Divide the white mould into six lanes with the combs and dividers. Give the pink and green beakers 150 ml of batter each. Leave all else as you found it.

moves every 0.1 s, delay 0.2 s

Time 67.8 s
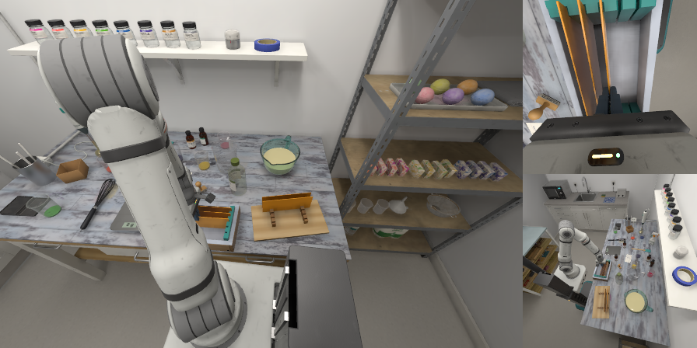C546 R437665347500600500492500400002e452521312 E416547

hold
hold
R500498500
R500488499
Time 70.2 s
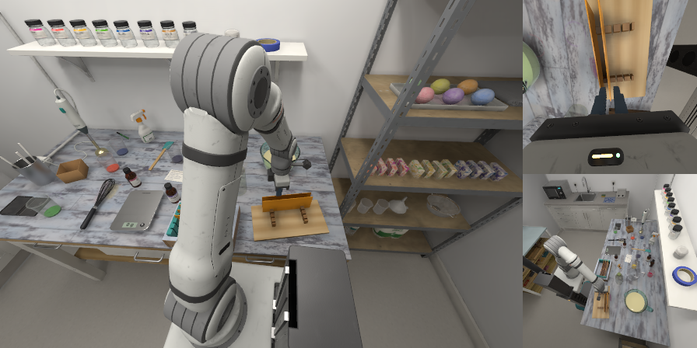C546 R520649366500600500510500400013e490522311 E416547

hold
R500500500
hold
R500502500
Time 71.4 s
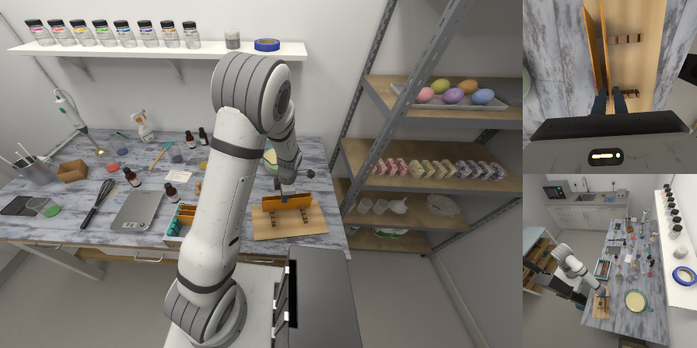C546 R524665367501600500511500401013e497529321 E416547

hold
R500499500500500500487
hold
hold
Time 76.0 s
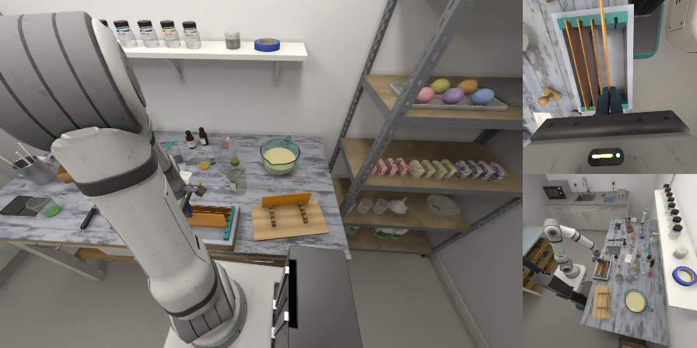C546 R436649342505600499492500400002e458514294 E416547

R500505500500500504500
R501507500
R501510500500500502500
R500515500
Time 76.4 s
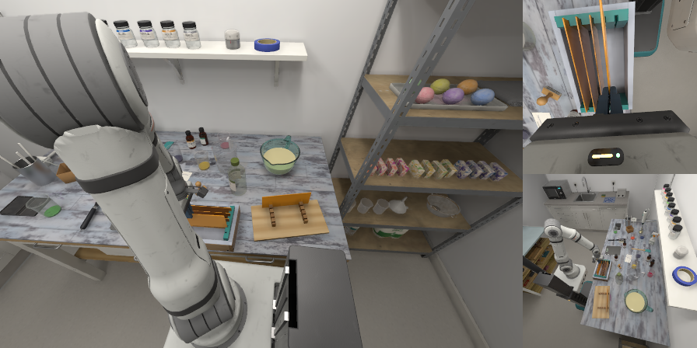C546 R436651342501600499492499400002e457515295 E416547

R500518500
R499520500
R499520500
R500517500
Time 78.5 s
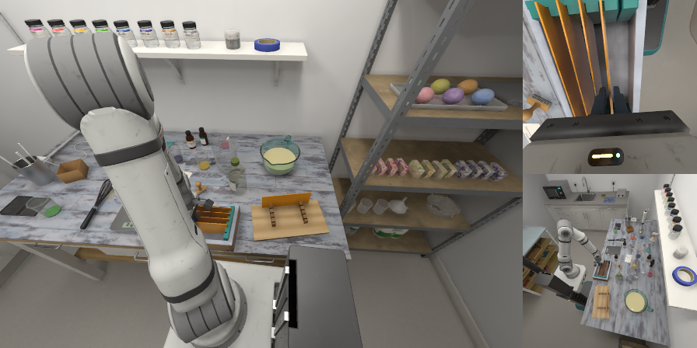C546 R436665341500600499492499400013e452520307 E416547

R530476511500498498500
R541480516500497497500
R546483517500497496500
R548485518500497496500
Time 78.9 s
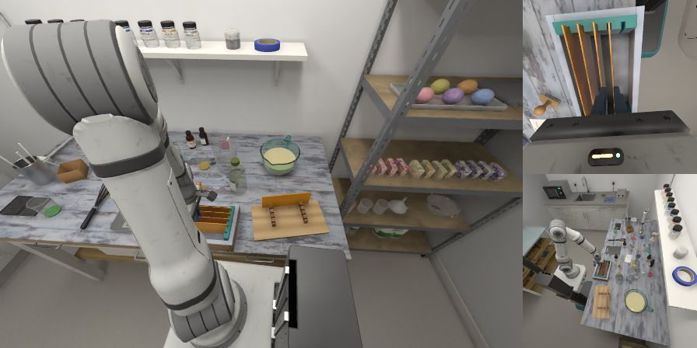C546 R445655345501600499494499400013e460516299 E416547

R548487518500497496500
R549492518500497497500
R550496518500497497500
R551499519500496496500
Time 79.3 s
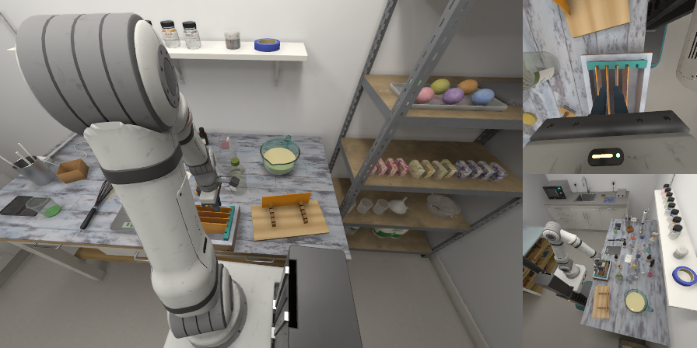C546 R465649352506600499498500400013e467515298 E416547

R550500520500496496500
R550501519500497496500
R550500519500497496500
R551500519501497496500
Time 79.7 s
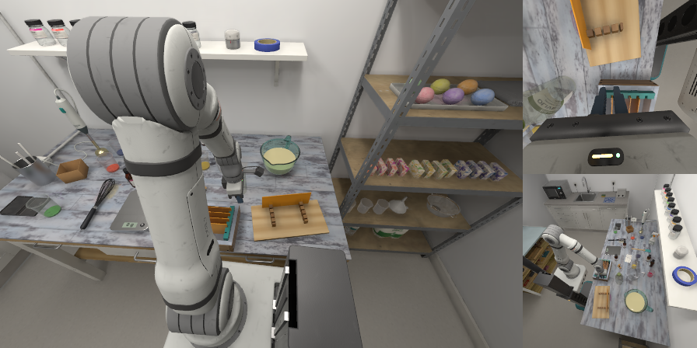C546 R486649360509600500503499400013e474516303 E416547

R550500519501496496500
R550501519500497496500
R547502519500497496500
R536506515
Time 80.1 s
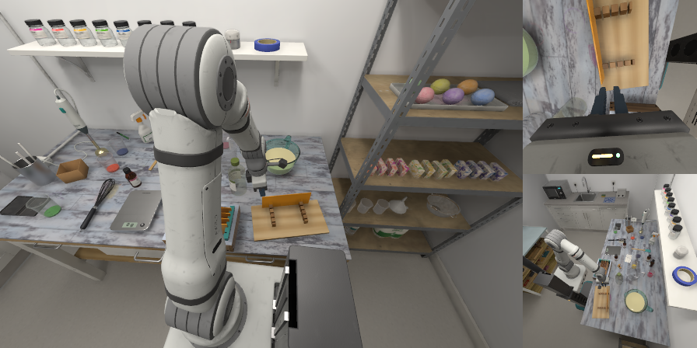C546 R507648367514599501508500400013e482519310 E416547

R524510509500498498500
R511508504
R503503502
hold
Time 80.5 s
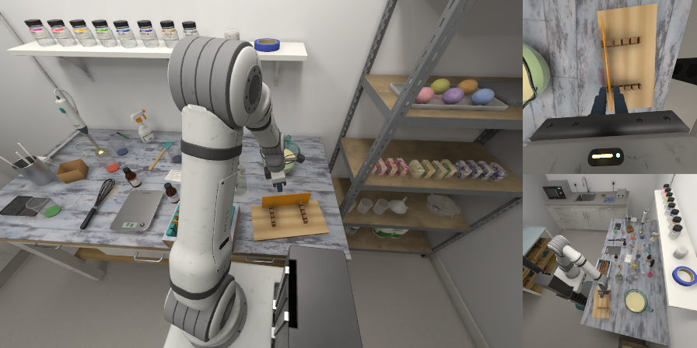C546 R520651372517599501510499401013e487523315 E416547

R500500500
R500502500
R501509500501500500500
R503517501
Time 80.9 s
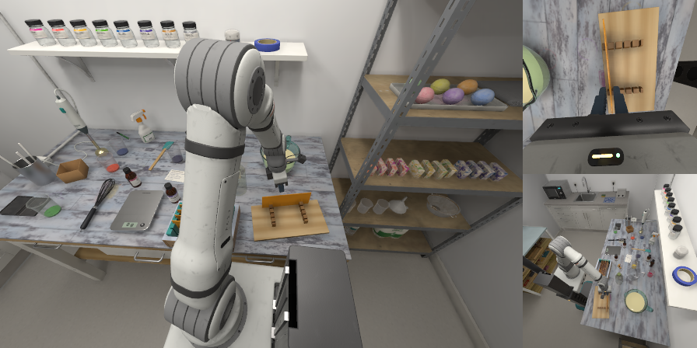C546 R521652372517598501511499401013e487523315 E416547

R504523501
R504525502
R503524501
R503520501
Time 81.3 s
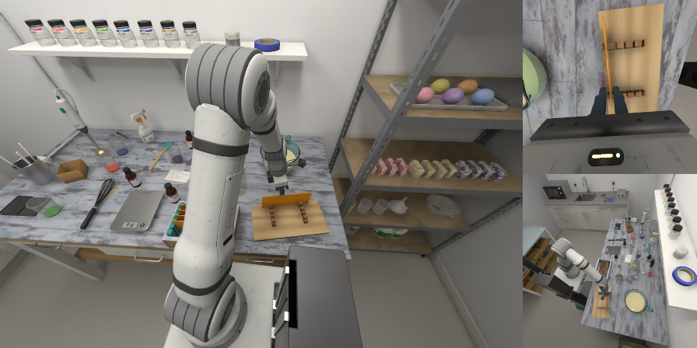C546 R522659373517599502510500401013e490527321 E416547

R502511500
R501503500
hold
R500500500500500500487
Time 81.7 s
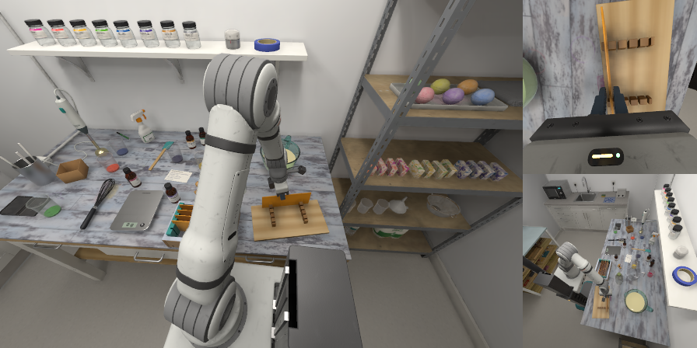C546 R523666373517599502511500401013e492530325 E416547

hold
hold
hold
hold
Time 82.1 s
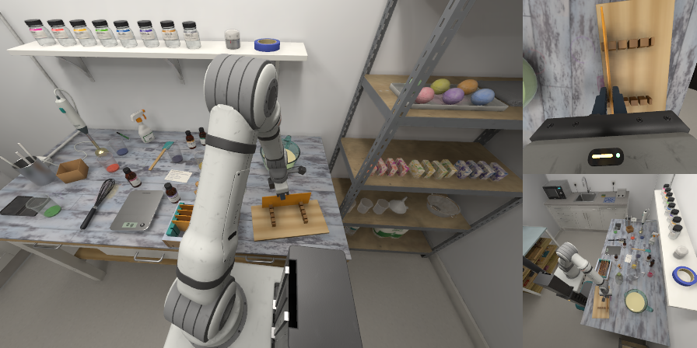C546 R523666373517599502511500401003e492530325 E416547

hold
R499488500
R498476499
R490466495
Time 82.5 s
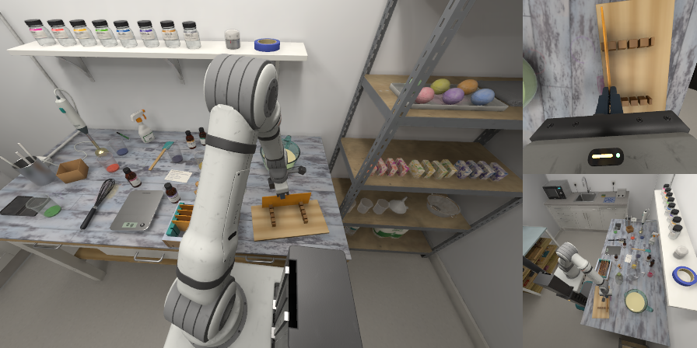C547 R523665373517599502511500401002e492529323 E416547

R480462491500501500500
R469463486500502500500
R461468483500503500500
R457472481500503500500
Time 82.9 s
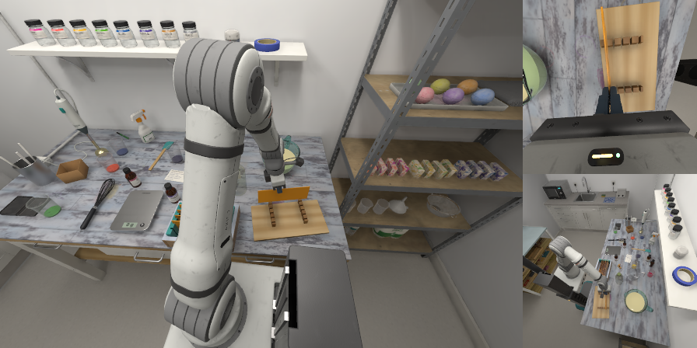C546 R515650370517598502509500400002e484521311 E416547

R457474481500503500500
R456477480500503501500
R454481479500503501500
R452489479499503500500
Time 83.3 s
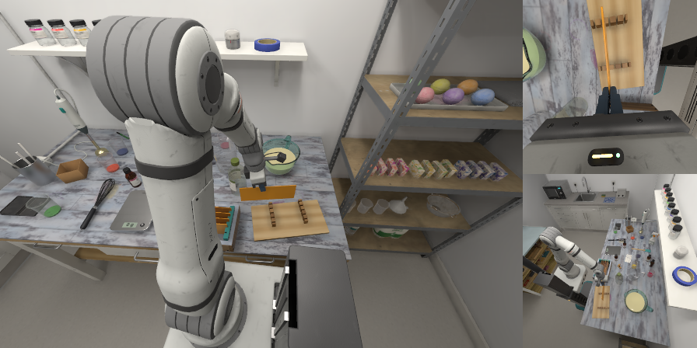C546 R497638362518598502505501400002e474514296 E416547

R451496479499503500500
R450500479500503501500
R450501478500503501500
R449501478500503501500
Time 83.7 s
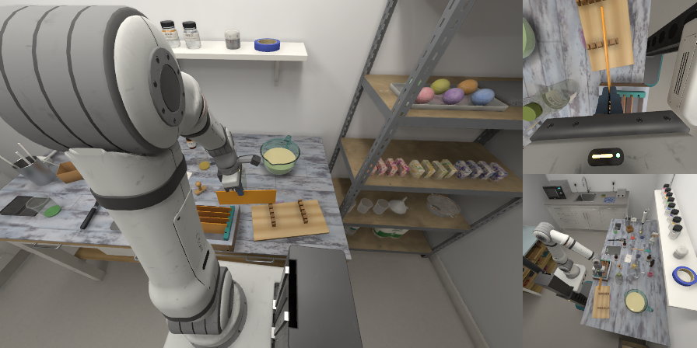C546 R477635353518598501501501400002e469512286 E416547

R449502478499503501500
R450504479499503501500
R451507479500503501500
R451512479500503501500
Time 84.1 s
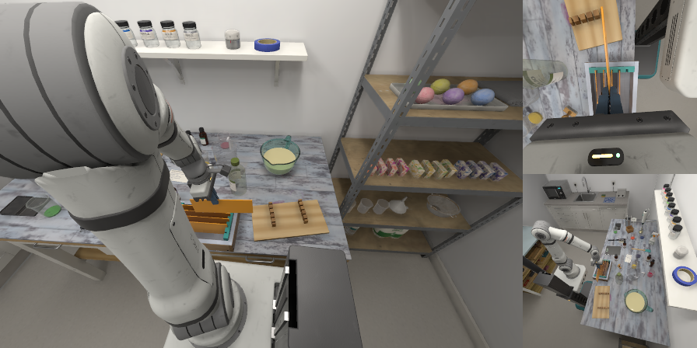C546 R456636344518598500496501400002e466512282 E416547

R454515480499503501500
R465518485
R478519491500502500500
R490513496
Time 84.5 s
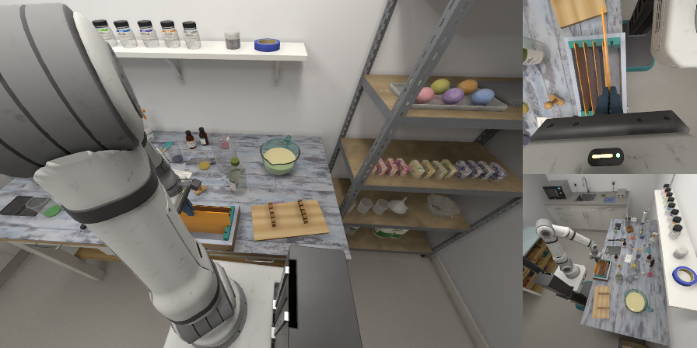C546 R438642336518598499493500400002e460513286 E416547

hold
hold
hold
R502501500499500500500
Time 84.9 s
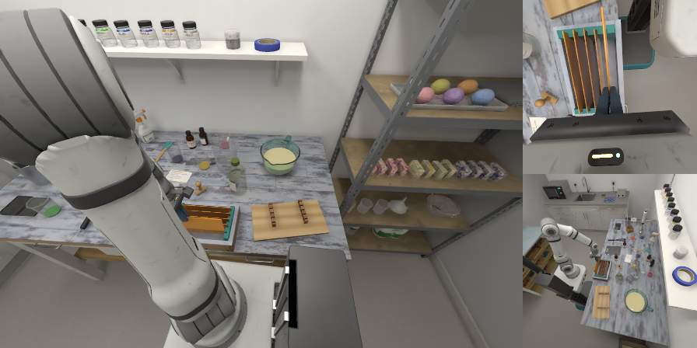C546 R435645335518598499492501400002e457513289 E416547

R505502500
R504503500499500499500
R501504500500500498500
R498507500500500497500
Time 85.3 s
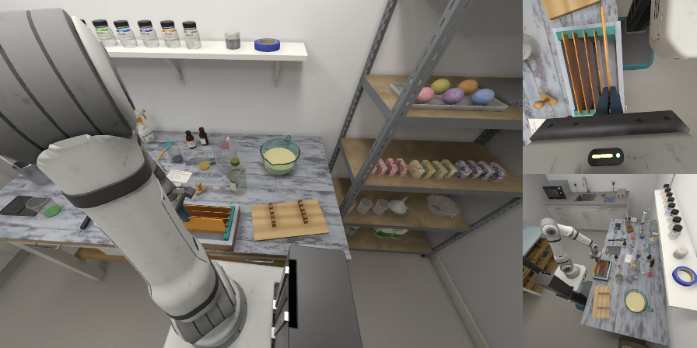C546 R437646335518598498491500400002e457513289 E416547

R498509500
R498506501500500499500
R498502500
R498501500
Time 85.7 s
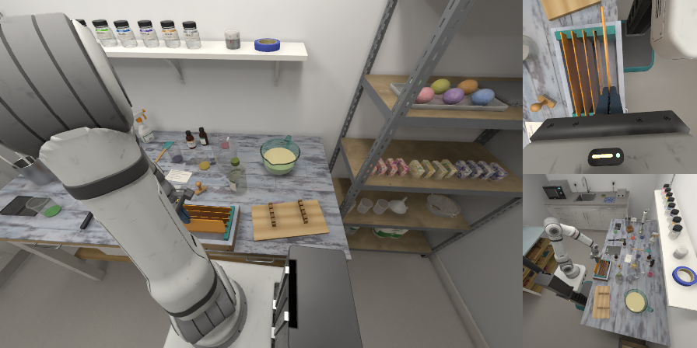C546 R436649335521598498491500400002e454515293 E416547

R498502500
R500503500500500502500
R501504500500500504500
R501507500
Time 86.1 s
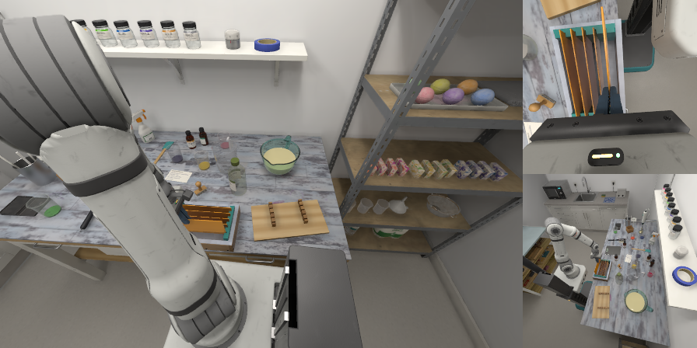C546 R435650335521598498491500400002e453515293 E416547

R501511500500500502500
R501515500
R501517500
R500519500
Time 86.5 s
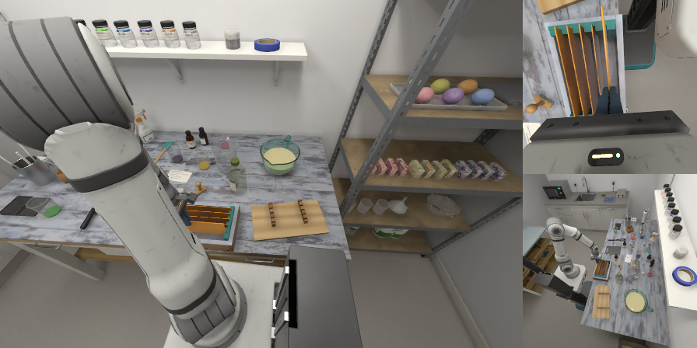C546 R436654335517599498492500400002e452516297 E416547

R500520500
R500518500
R500514500
R500509500
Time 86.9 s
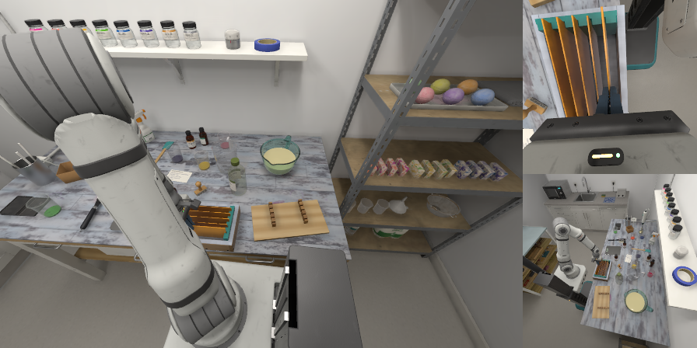C546 R436663335517599498492499400002e447519304 E416547

R500506499
R500503500
hold
R500501500
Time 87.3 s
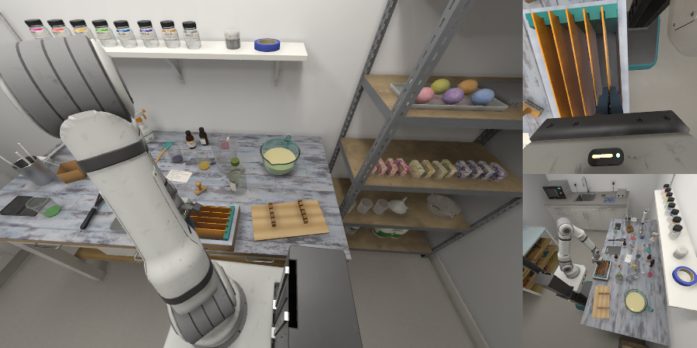C546 R436665335518598498492500400002e445521307 E416547

hold
R500501500500500501511
hold
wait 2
R500498500
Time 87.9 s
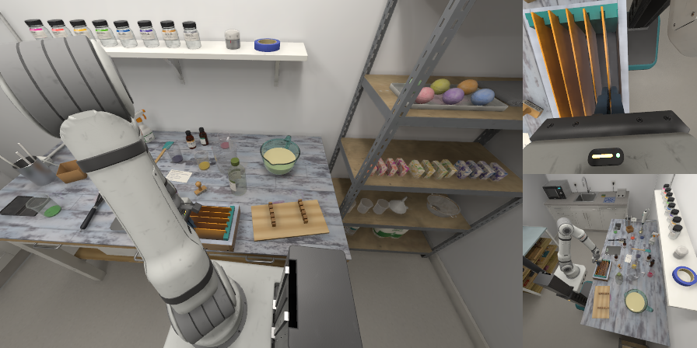C546 R436666335517598498492499400013e445521307 E416547

R500488500
R503477502500499500539
R516474512500496499500
R530477524501492498500
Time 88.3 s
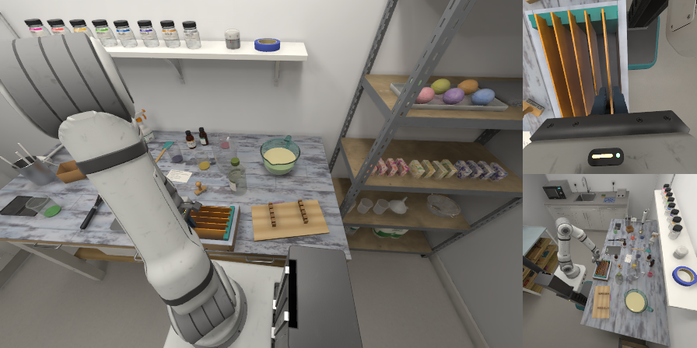C546 R437661336517599498492499400022e449519303 E416547

R540482532501490497500
R543485534500489496500
R544486534500488496500
R544486536501488496500
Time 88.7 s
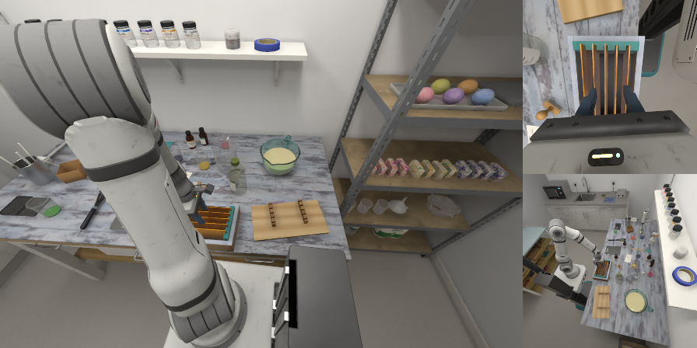C546 R451653347520598501505500400052e458516300 E416547

R544485536501488496500
R543486535501488496500
R543487536501488497500
R543488537501488497500
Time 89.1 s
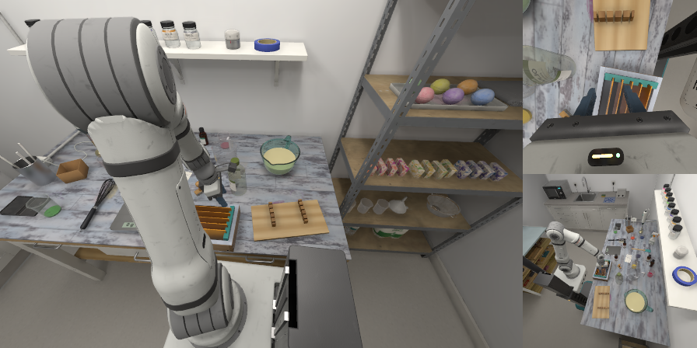C546 R470647362524597505523500403052e464516302 E416547

R542491539501488496500
R540496542501488496500
R537499545502488496500
R536500546502488497500
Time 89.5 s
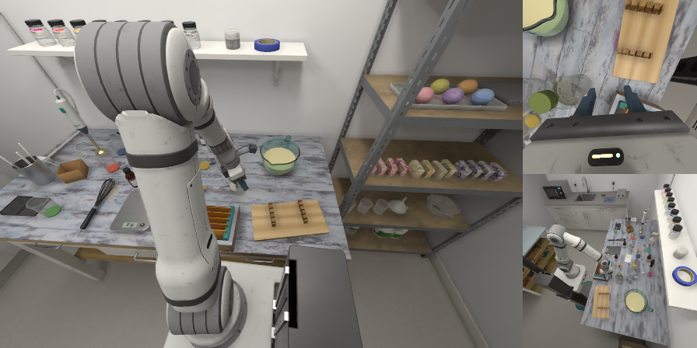C546 R487643378526596511539500408052e470518308 E416547

R535500546502488497500
R534500547502488497500
R533500548502488497500
R533500548503488497500
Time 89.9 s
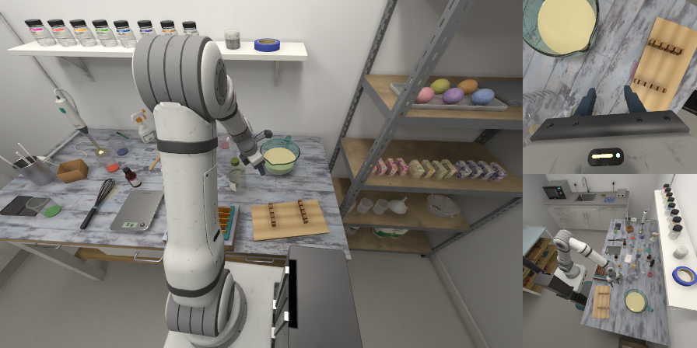C546 R502643397527595517554500416052e476523319 E416547

R530501549503488497500
R527502551503488497500
R524504553503488498500
R523505554503488498500
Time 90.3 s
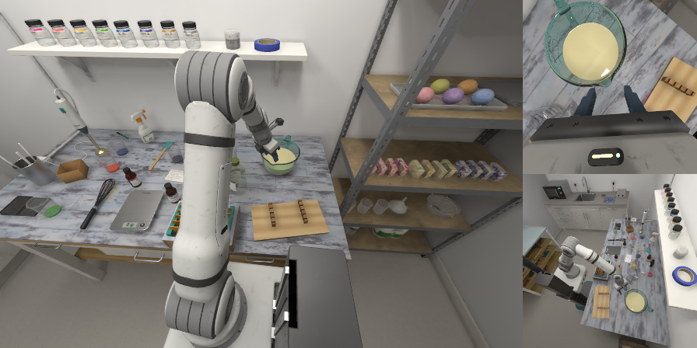C546 R515643417527593525568500426052e483531330 E416547

R522506554503488498500
R521506554503488498500
R520507554503488498500
R520507554503488498500
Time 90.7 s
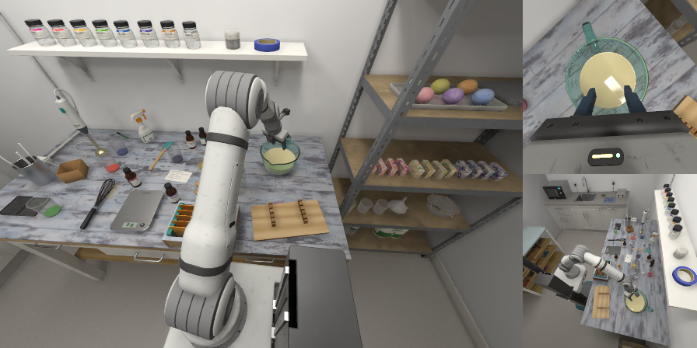C546 R525646439524591532579500439052e489544343 E416547

R519507554504488498500
R519506552504489498500
R516505543503491499500
R511504532502493499500
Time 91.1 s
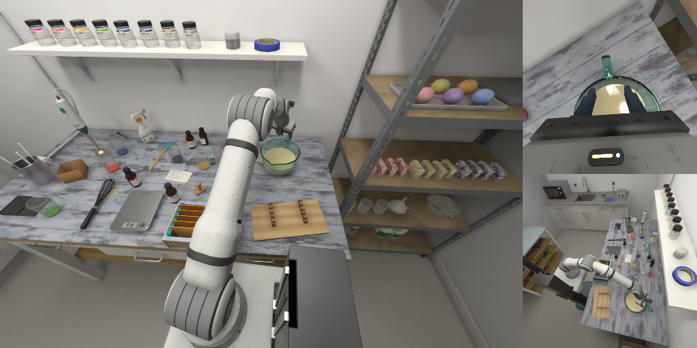C546 R534648461521589540588500453052e495562354 E416547

R505503518501496499500
hold
hold
hold
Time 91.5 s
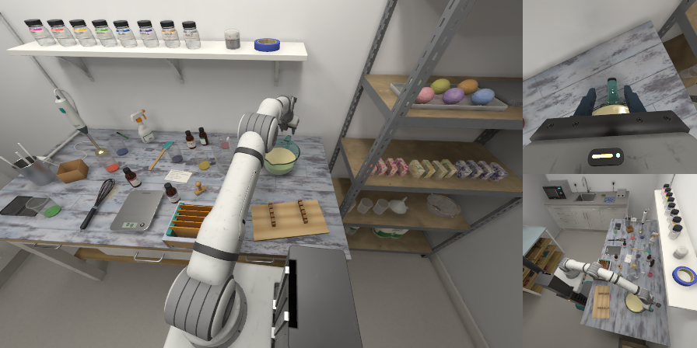C546 R537649470519589542591500459052e498573359 E416547

R502510502501500500500
R505520505
R507528506501501500500
R507528507
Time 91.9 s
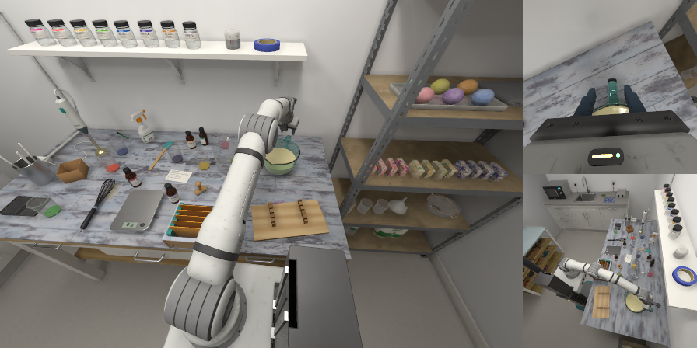C546 R538653471519588543591500459052e498576360 E416547

R505526505
R503521504
R501512502
R500504501
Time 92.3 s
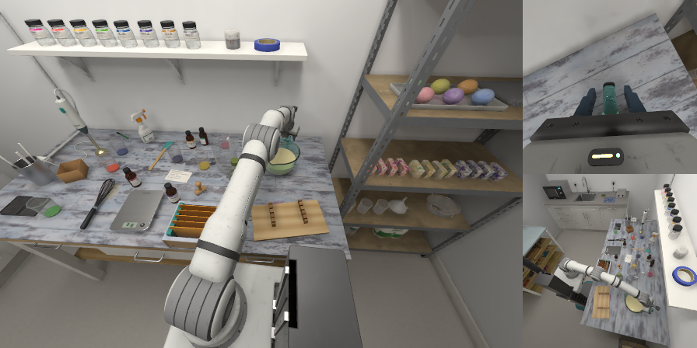C546 R540664473519588543591501458052e500585363 E416547

hold
R500499500500500500460
R500500500500500500460
R500500500500500500460
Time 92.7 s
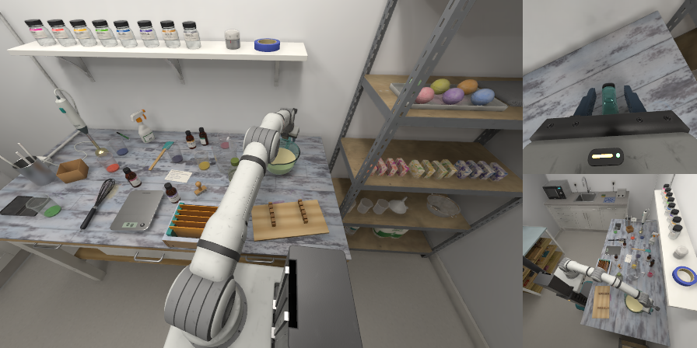C546 R540665473519588543591501458052e500586363 E416547

R500500500500500500460
R500499500500500500462
hold
hold
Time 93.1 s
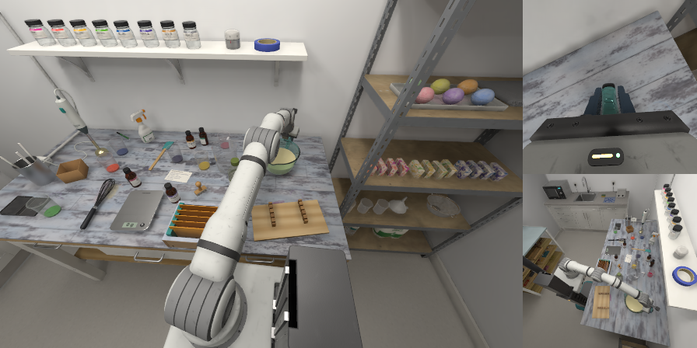C546 R540665473519588543591501458024e500586363 E416547

hold
hold
hold
hold
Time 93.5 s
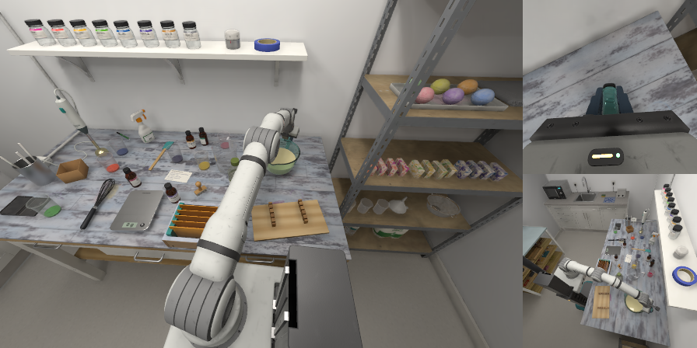C546 R540665473519588543591500458024e500586363 E416547

hold
hold
R499498500
hold
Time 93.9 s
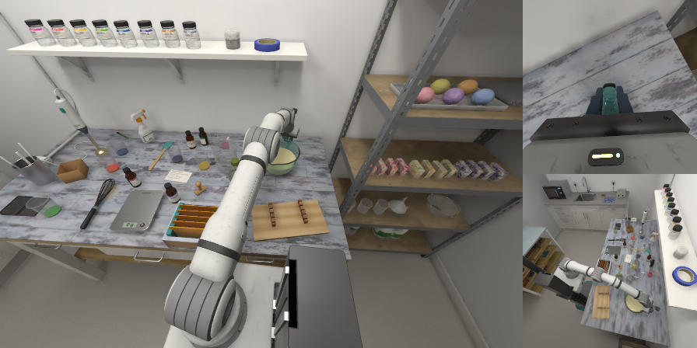C546 R540665473519588543591500458024e500586363 E416547

hold
R503498497500504500500
R508498495500508500500
R512498492500512500500
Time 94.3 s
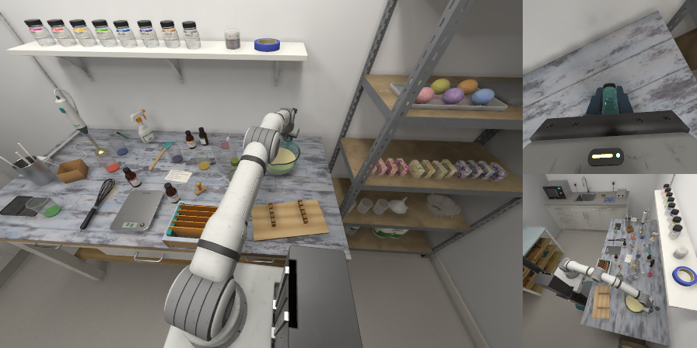C546 R541665473520588543590500457024e500586363 E416547

R515499490500515500500
R517499487500517500500
R517499485500518500500
R517499484500518500500
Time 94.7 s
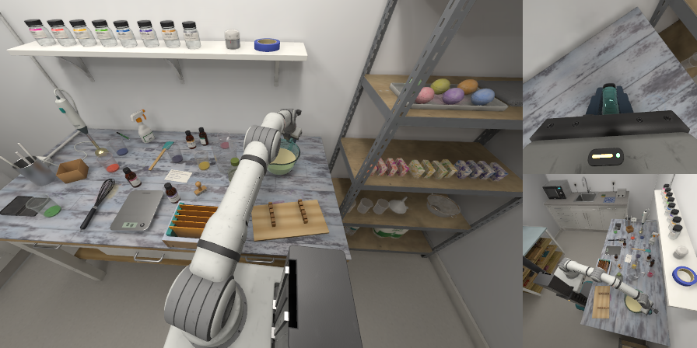C546 R547665469528588538580500440024e501584362 E416547

R516499483500519501500
R514499482500519501500
R513499481500518500500
R512499480500518500500
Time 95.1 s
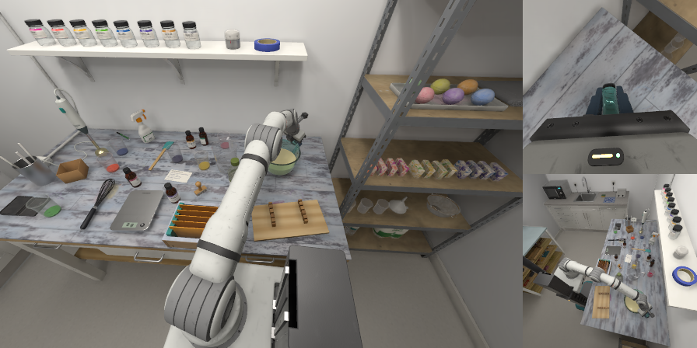C546 R554665462537588530562501421024e501582361 E416547

R511499479499519501500
R509500479499519501500
R508499478499519500500
R507499477500518500500
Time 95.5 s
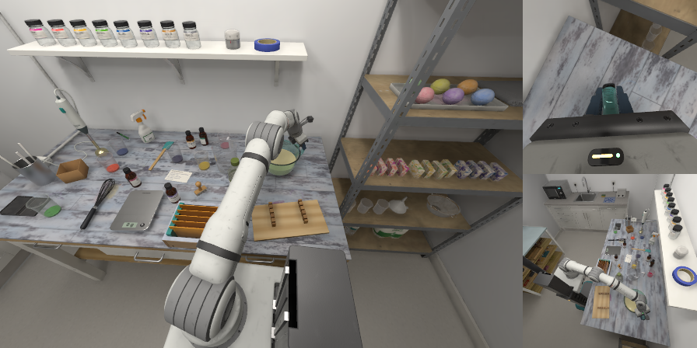C546 R558665453543588519539501408024e502580360 E416547

R506500477500518500500
R503500477500518501500
R501500477500519501500
R500500477500518501500
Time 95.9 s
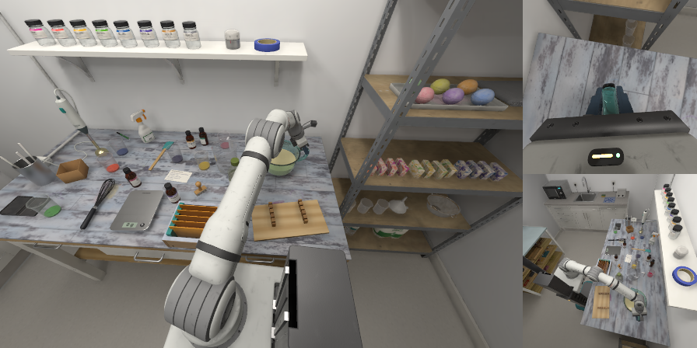C546 R561665444547588507514501401024e502577359 E416547

R499500477500518501500
R497500477500518501500
R496500477500518501500
R495500478500517500500
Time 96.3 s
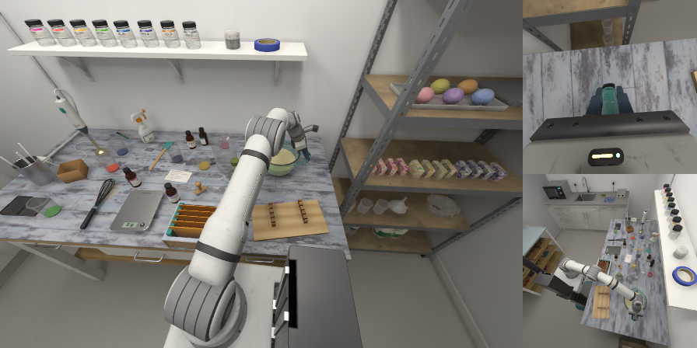C546 R561665434547588495487501401024e502574358 E416547

R494500480500516500500
R494500485500513501500
R495500490500509501500
R497500494
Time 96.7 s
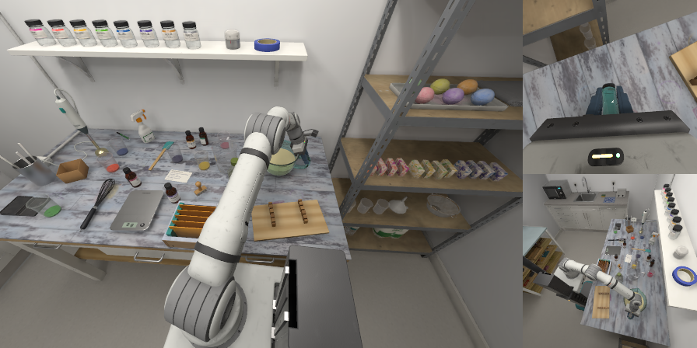C546 R559665426544588485465501406024e502572357 E416547

hold
R500500499499500500500
R500500500
hold
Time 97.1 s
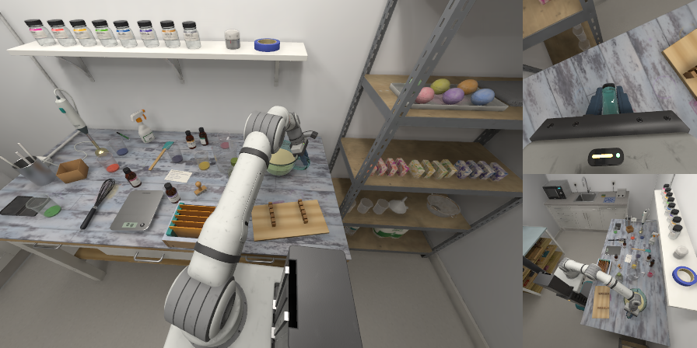C546 R558665425543588483461501408024e502571357 E416547

R500500500499500500512
hold
hold
hold
